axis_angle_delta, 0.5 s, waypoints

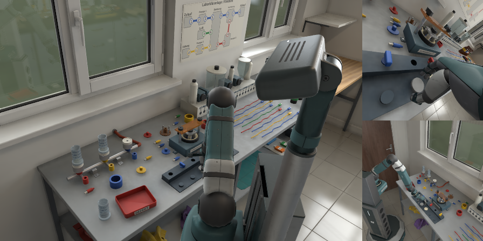R 117 -533 38, 0 0 -100, 8 -100 0, 56, tips 15 11 124, 21 82 126, 4 82 125. Base. Camera 115 641 1025, 9 -85 -53, -99 -14 5

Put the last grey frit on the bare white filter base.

position: 0.0 0.0 -1.0; rotation: -0.33 0.78 -0.53 0.1; gripper: 5.5; thumb: 0.0 0.1 0.0; index: 0.0 0.0 0.0; middle: 0.0 0.0 0.0
